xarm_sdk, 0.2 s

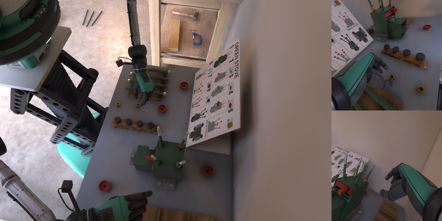R 444 -367 230, 59 49 -64, 68 14 72, 20, tips 15 23 124, 15 71 125, 7 43 74, -10 40 66, -21 39 60. L 315 56 47, -25 -31 -92, -77 64 0, 18, tips 15 -23 124, 15 -70 125, 7 -44 74, -10 -41 66, -21 -39 59. Base. Camera 511 -445 883, -7 49 -87, 99 17 2
right.set_servo_cartesian([443.5, -366.6, 230.1, 131.6, -14.5, 117.6])
right.set_gripper_position(174)
right.move_thumb(14.9, 22.6, 124.5)
right.move_index(14.9, 71.1, 125.0)
right.move_middle(6.5, 43.4, 74.1)
right.move_ring(-9.8, 39.7, 66.1)
right.move_little(-21.1, 38.9, 59.7)
left.set_servo_cartesian([315.1, 55.6, 46.9, -179.7, -23.6, -129.6])
left.set_gripper_position(164)
left.move_thumb(14.9, -23.4, 124.4)
left.move_index(15.3, -70.1, 125.0)
left.move_middle(6.6, -43.7, 74.2)
left.move_ring(-9.9, -40.6, 65.9)
left.move_little(-21.0, -38.9, 59.3)
base.move(0.0, 0.0, 0.0)

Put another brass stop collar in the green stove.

right.set_servo_cartesian([443.7, -366.7, 229.9, 131.6, -14.5, 117.6])
right.set_gripper_position(175)
right.move_thumb(14.8, 22.7, 124.5)
right.move_index(14.8, 70.8, 125.0)
right.move_middle(6.5, 43.5, 74.3)
right.move_ring(-9.8, 39.8, 66.1)
right.move_little(-20.9, 38.8, 59.8)
left.set_servo_cartesian([318.4, 58.5, 45.6, -179.7, -23.6, -135.1])
left.set_gripper_position(169)
left.move_thumb(14.9, -22.8, 124.7)
left.move_index(15.2, -70.0, 125.0)
left.move_middle(6.5, -43.7, 74.3)
left.move_ring(-9.6, -40.7, 66.3)
left.move_little(-20.7, -38.9, 59.3)
base.move(0.0, 0.2, 0.0)
